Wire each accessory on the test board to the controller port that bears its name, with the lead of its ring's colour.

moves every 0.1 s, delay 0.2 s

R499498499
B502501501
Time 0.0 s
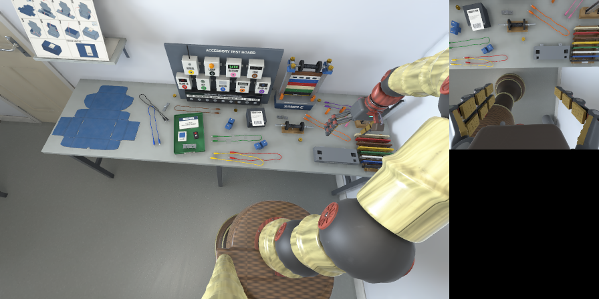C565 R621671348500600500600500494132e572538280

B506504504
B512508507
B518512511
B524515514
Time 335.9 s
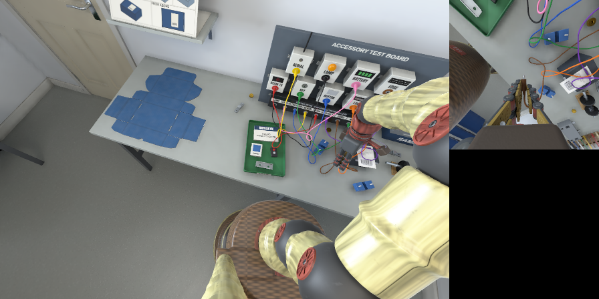C564 R618675318513597482581500558011e562540266

R541449521510525503500
R539453531510525502500
R537457538511525502500
R533463546511524501500
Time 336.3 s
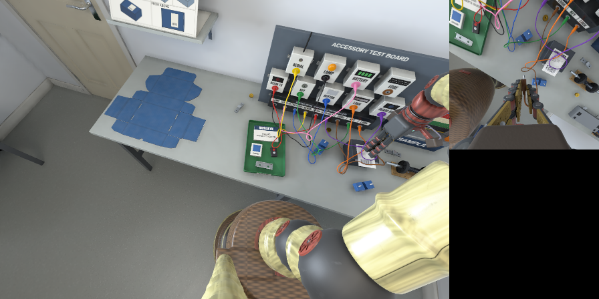C564 R636654324502600493596500527011e567537265

R529469552511524500500
R525478555511522498500
R523487555510519498500
R519501549507514498500
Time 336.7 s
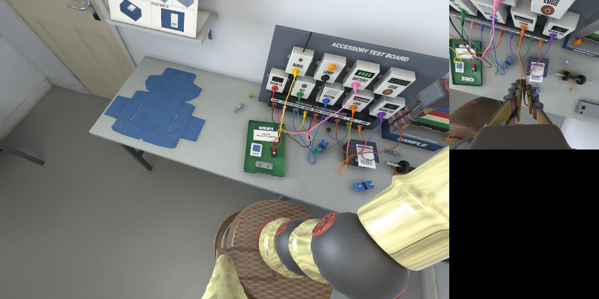C565 R650639342500600507600501492011e575538271

R516513543505510498500
R512523535504506498500
R509525528
R506524521
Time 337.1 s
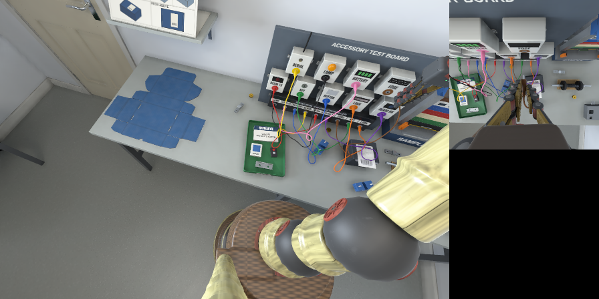C565 R658637361504599516596501472011e583543281

R503519515
R501511508
hold
hold
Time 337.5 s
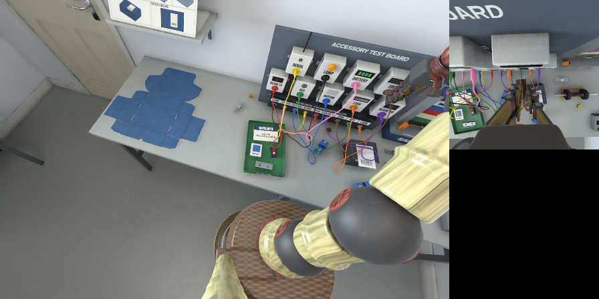C565 R662648372506598518595500468011e588549288

hold
hold
hold
hold
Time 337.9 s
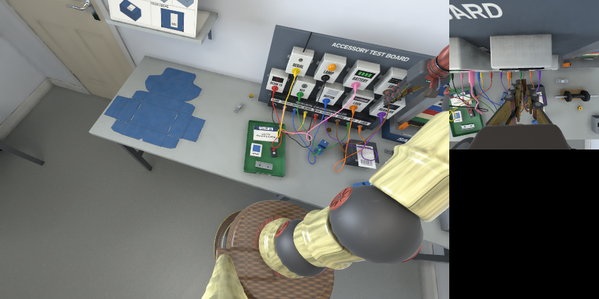C565 R663649373506598519595500469011e588549288

R498498499
hold
hold
hold
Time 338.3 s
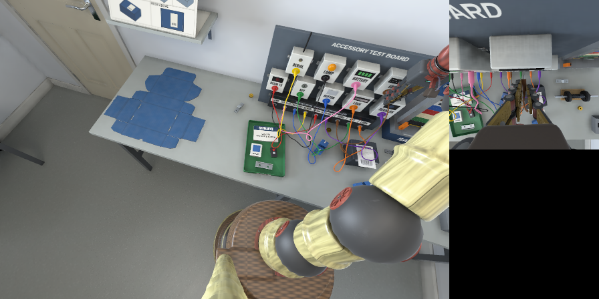C565 R663649373506598518595500469011e588550288

R500498503500501500500
R501497507
R501497507
R501497505
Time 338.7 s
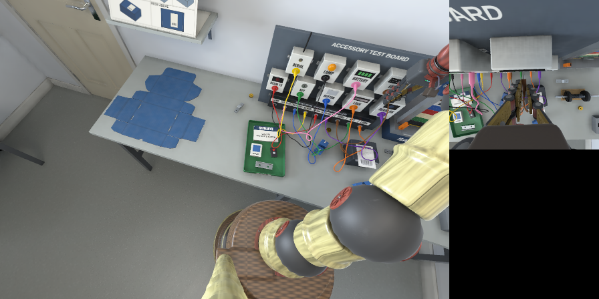C565 R663649374506598518595500468011e589550289

R501497504
R501496504
hold
hold
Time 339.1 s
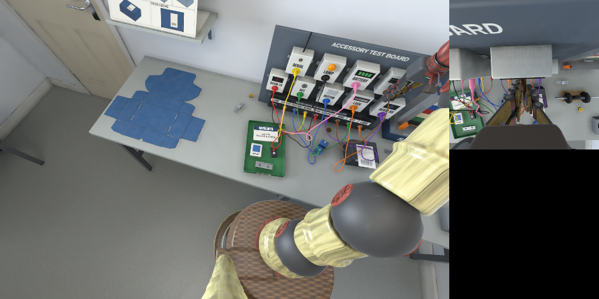C565 R664649377506598518595500468011e590551291

R501496505
R502496508502501499500
R503495509
R502495507503500499500
